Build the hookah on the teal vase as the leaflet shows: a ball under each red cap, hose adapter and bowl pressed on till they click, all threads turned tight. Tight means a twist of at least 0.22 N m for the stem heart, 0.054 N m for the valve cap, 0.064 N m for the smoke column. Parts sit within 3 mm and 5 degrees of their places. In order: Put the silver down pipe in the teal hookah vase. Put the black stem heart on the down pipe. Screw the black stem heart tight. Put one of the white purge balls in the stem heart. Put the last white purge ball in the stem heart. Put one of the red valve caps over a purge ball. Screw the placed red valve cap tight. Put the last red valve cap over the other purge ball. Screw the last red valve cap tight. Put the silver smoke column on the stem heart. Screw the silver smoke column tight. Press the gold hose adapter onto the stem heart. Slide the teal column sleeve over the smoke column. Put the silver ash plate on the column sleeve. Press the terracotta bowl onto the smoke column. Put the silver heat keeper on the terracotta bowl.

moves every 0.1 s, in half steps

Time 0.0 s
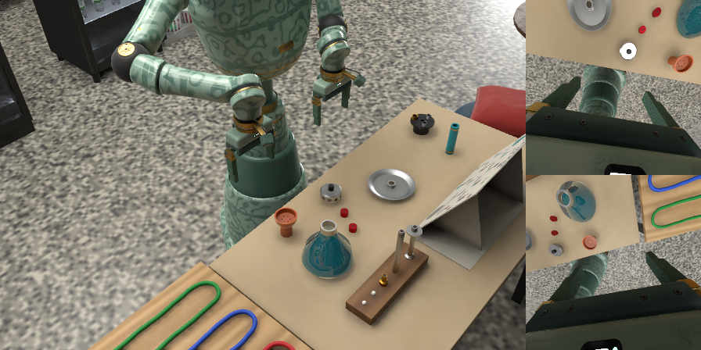C542 R481718501500600499427499432110e415656528 L537735576500600499427499431110e544701646

hold
B501497499
B505489495
B509479490
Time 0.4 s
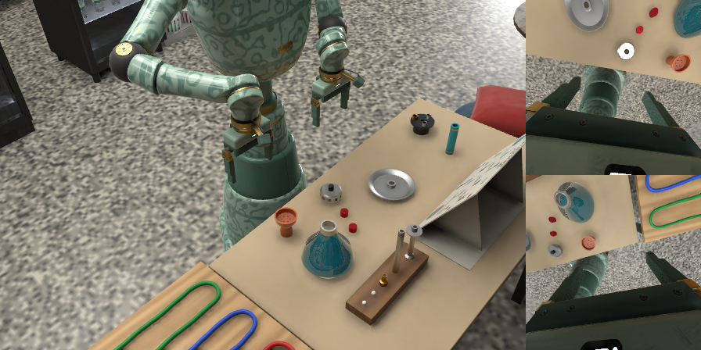C542 R479717498500600499426499433110e413656527 L535734573499600499427499432110e543701643

B513468486
R496504494 B517459482
B520452478
B521446475
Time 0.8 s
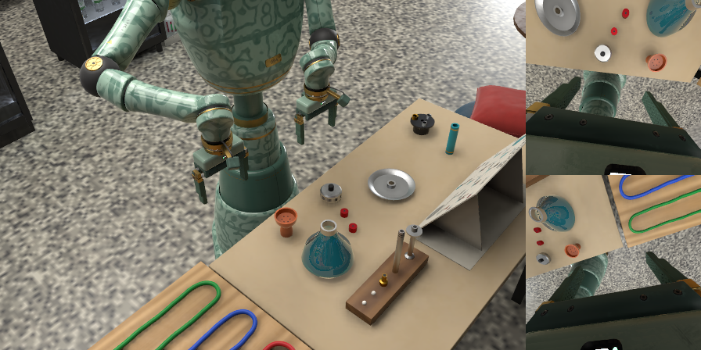C542 R462718480500600499422499437110e399656514 L522735551499600499423499437110e535701624

B523441474
B524440473
R498500498 B524441474
B523443475
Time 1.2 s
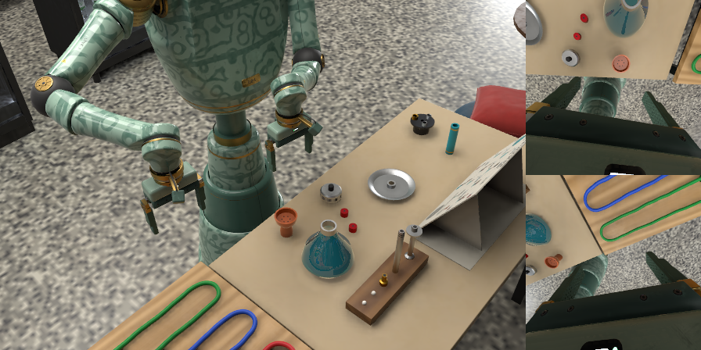C542 R436718457500600499418499443110e377656497 L503735524500600499418499443110e522701595

B520449477
L500498504 B517457480
B514465484
B511474489
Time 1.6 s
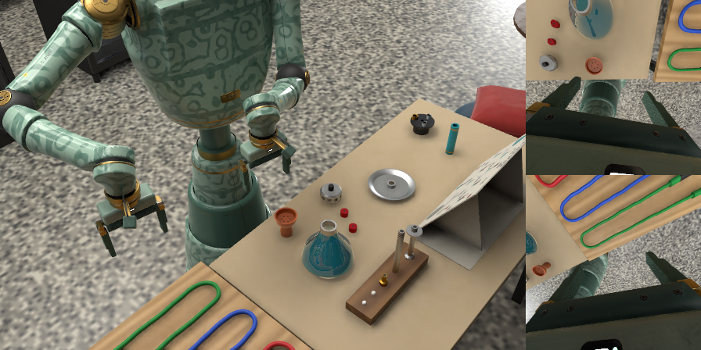C542 R418718443500600499415500448110e360656485 L488735506500600500415500447110e509701575

B506486494
hold
hold
hold
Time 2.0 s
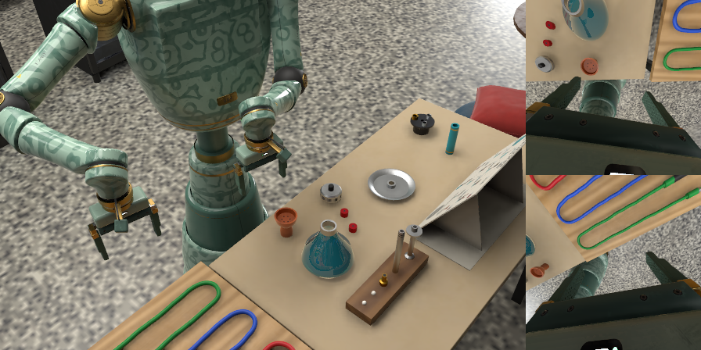C542 R416718442500600499414499449110e357656483 L486735504499600499415499448110e507701571

hold
hold
R500502500 L500502500
R502510502e500510498 L502510502e500512500
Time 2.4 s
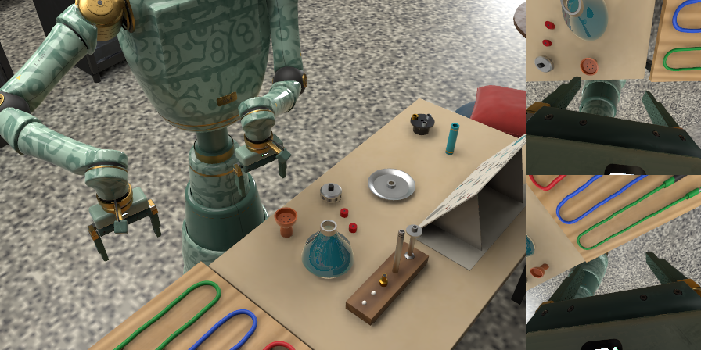C542 R416718442500600499414499449110e357656483 L486735504499600499415499448110e507701571

R500524502e500524498 L502526502e500528500
R498540500e498536498 L500540500e500540500
R500550500e500542498 L498550500e504544500
R500552500e500544498 L500552500e504544500
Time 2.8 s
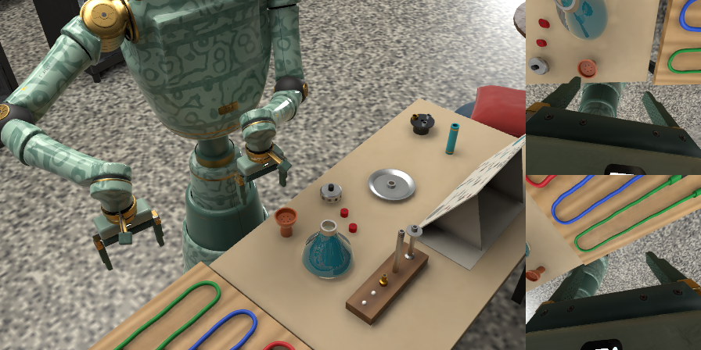C542 R416728442500600499414499449110e357663483 L486744504500600500415499448110e508708571

R500544502e500542498 L500546502e502544500
R500540502e500538496 L500540502e500544498
R500538500e500538496 L500538500e500544498
R500540500e500540496 L500540500e498544498
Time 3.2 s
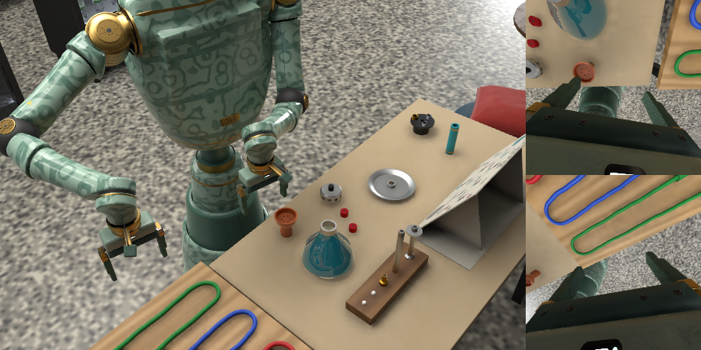C542 R416737442500600499414499449110e356671482 L486754504500600499415499448110e508718571

R500538500e500538496 L500540500e498544498
R500540500e500538496 L500540502e500544498
R500540502e498538496 L500540502e500544498
R500540502e498540496 L500540500e500544498
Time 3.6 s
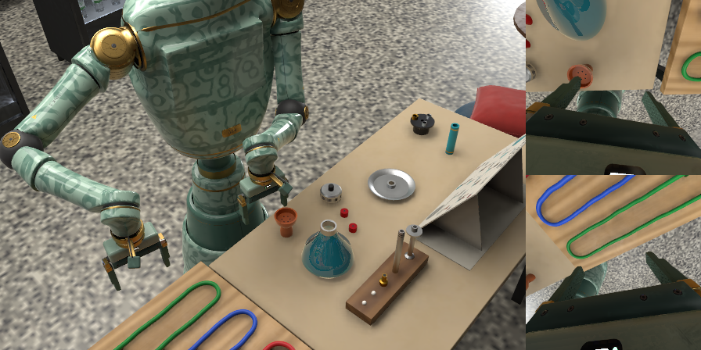C542 R416746442500600499414499449110e356680481 L486763504499600499415499448110e508727571

R500538500e498538496 L500538500e498544498
R500532500e498534496 L500532500e494544496
R500518500e496526496 L498520500e492538496
L500506500
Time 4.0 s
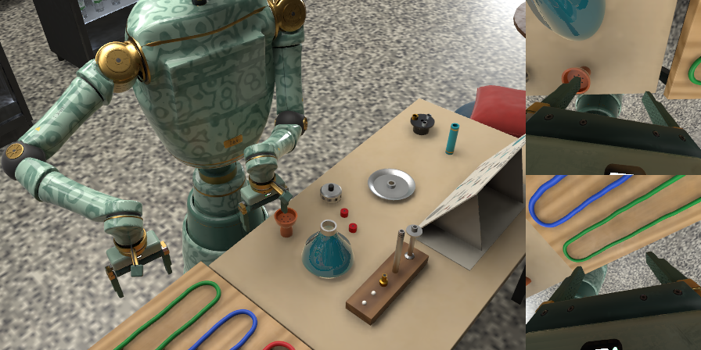C542 R416752442500600499414499449110e355687480 L486768504499600499415499448110e507737570

hold
hold
hold
hold
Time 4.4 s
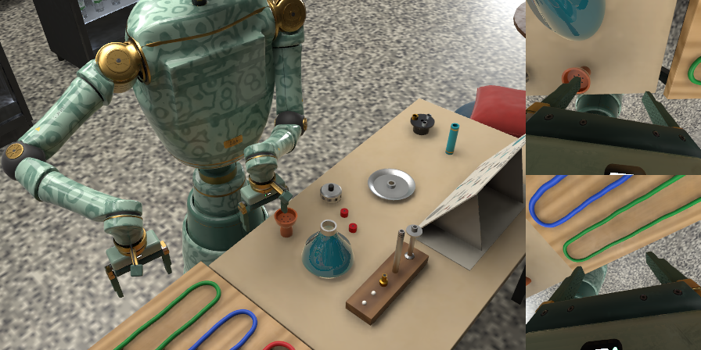C542 R416751442500600499414499449110e355687480 L486768504499600499415499448110e507737570

L516486497500502500500e514498494
L536472495500504500500e538492487
L566466492500506500500e579480479
L596468487500508500500e617466478
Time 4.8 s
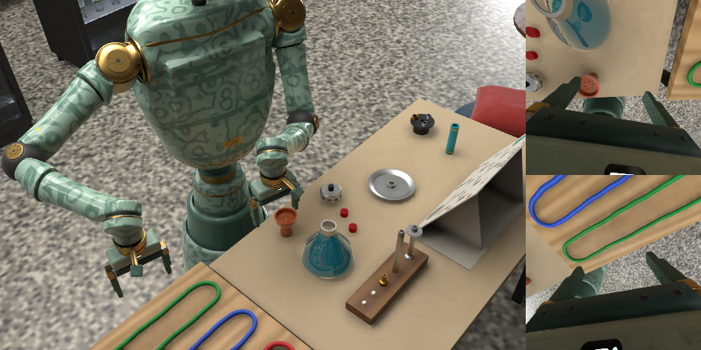C542 R416751442500600499414499449110e355687480 L496762503500600499413499451110e515735568

L614472484502510500500e631452482
L618476484502512500500e626442488
L618480484502512500500e614438496
L620484484500512502500e584448503
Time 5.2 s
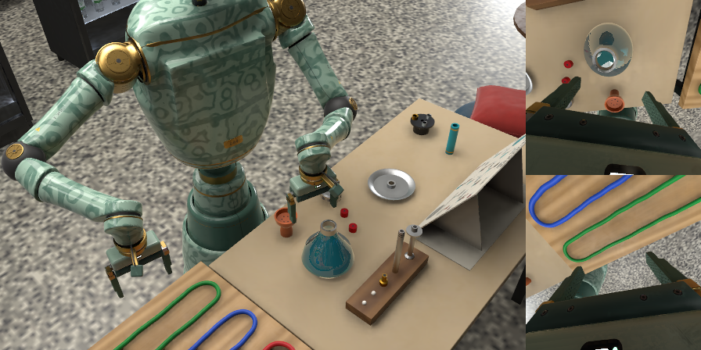C542 R416752442500600499414499449110e355687480 L521758499500600500409500459110e542723565

L617484482500512502500e552466506
L617486482500514500500e532476503
L617488482500514498500e524480499
L617490482500512498500
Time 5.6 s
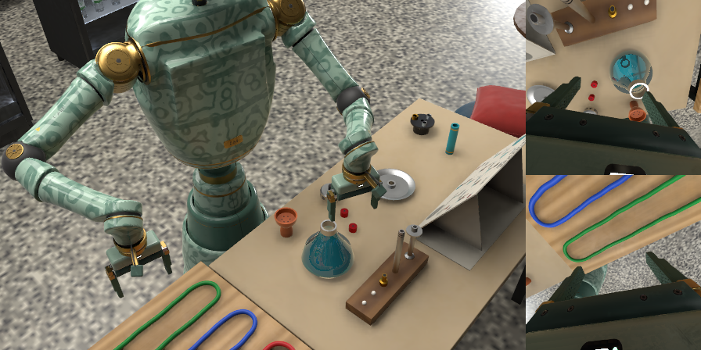C542 R416752442500600499414499449110e355687480 L544755495499600500405499468110e551717566

L620492484500512498500
L620494484500512498500
L618496484500512498500
L612500484498510498500
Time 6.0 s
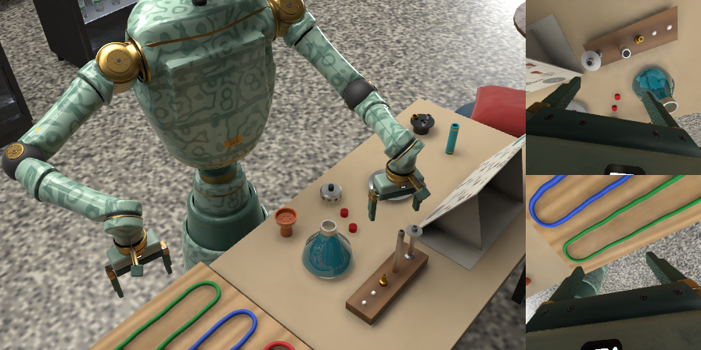C542 R416751442500600499414499449110e355687480 L572754491499600501403499477110e555710562

L590506487498508498500
L560510492
L530506497
L510502500
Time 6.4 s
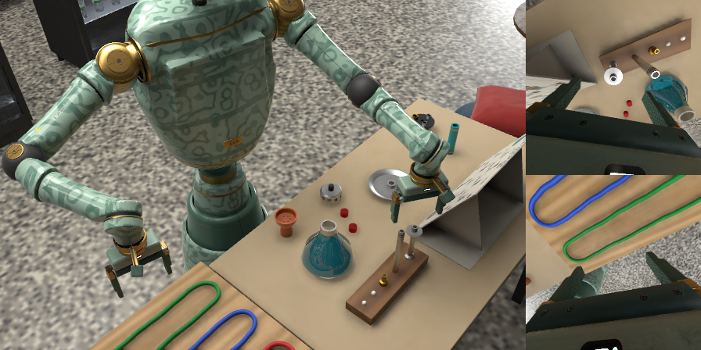C542 R416752442500600499414499449110e355687480 L583756490499600500402499480110e557703557

hold
hold
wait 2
L498500500
L498500498
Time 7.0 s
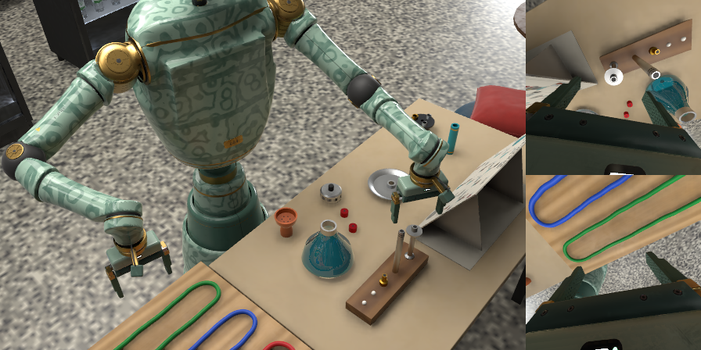C542 R416752442500600499414499449110e355687480 L583756490500600500402500480110e556703557

hold
hold
hold
L500516500500500500460
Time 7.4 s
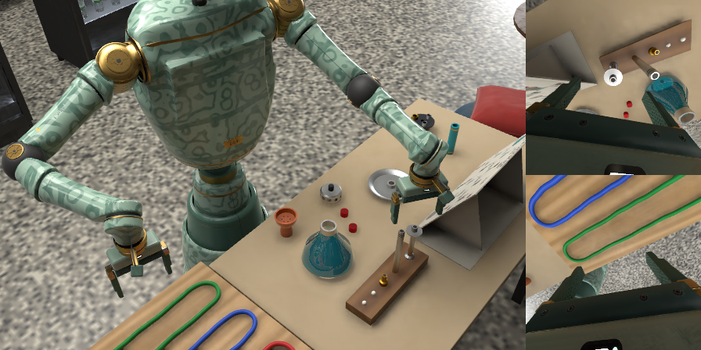C542 R416752442500600499414499449110e355687480 L583756489500600500402500480110e556703557

L500532498500500500460
L500540498500502500460
L500538500500502500462
L500536502500500500500
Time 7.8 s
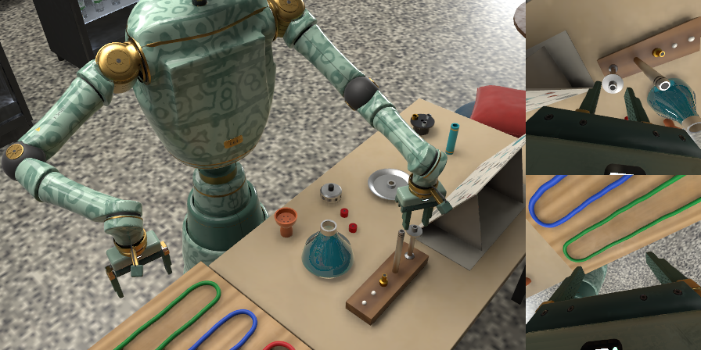C542 R416752442500600499414499449110e355687480 L583765489500600500402500481042e554703555

L500532502
L500520500
L500506500
hold
hold
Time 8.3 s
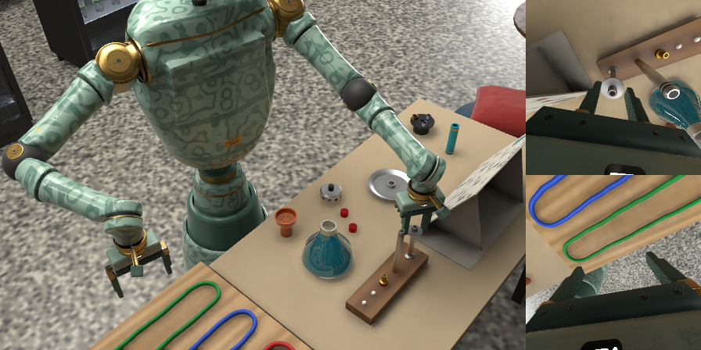C542 R416752442500600499414499449110e355687480 L583768489500600500402500480042e553704554

hold
hold
hold
L500498502
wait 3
L500500500500500500460
